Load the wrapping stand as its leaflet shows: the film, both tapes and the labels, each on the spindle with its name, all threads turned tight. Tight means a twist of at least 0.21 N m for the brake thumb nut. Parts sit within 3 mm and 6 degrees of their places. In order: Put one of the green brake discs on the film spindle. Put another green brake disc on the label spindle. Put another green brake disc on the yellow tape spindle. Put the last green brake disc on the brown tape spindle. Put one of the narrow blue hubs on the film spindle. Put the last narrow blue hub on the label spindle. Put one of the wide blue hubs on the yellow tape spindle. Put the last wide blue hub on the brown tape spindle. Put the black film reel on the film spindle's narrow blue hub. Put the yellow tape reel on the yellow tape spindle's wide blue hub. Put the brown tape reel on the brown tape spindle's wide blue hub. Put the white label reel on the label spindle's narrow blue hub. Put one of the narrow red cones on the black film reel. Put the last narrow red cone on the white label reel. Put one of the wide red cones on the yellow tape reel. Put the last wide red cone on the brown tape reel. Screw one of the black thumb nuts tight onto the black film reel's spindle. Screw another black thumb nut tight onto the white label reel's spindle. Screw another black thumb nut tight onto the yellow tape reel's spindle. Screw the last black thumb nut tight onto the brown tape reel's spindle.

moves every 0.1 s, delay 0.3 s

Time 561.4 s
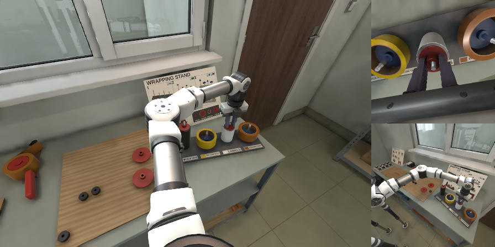C542 R552637395501600500598499521021e485572335

hold
hold
R500487500
R500475499500500500503
R497470496
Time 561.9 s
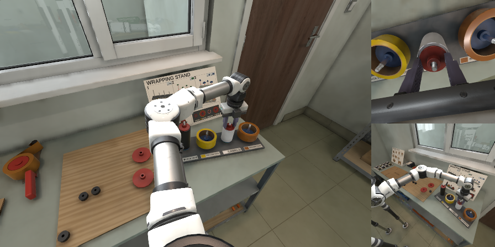C542 R552637395500600500598500521039e485572335

R492476492
R482481485
R472485478
R462489472
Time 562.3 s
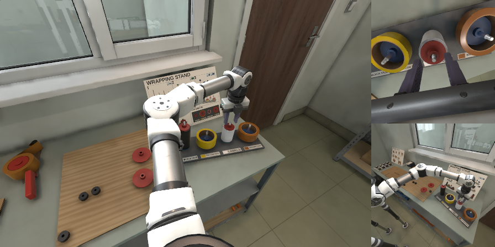C542 R552628394500600500598500521039e483567334

R456494470
R452499472500500501500
R450504474
R449508477
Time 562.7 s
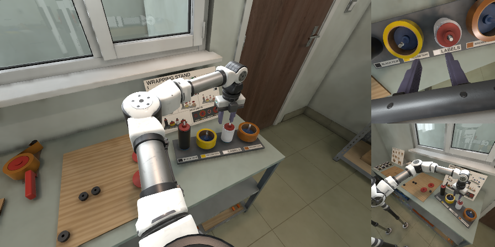C542 R540623385501600500598499521042e466563328

R449511479
R448514482
R448516484
R448517486
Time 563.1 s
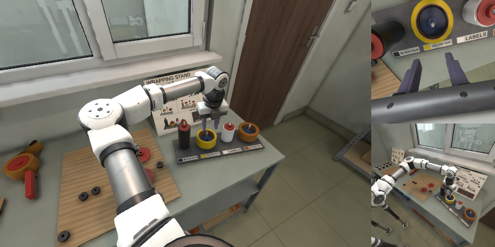C542 R520624375500600501598500521042e448564316

R449518488
R448519491
R448520493
R447520495
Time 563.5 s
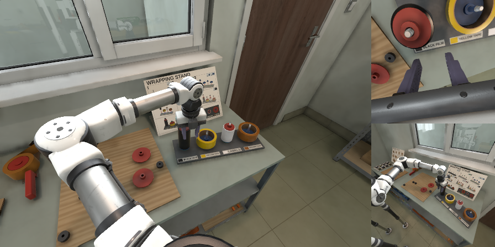C542 R500630368500600500598500521042e434567303

R447520496
R447519499
R448519501
R448517505
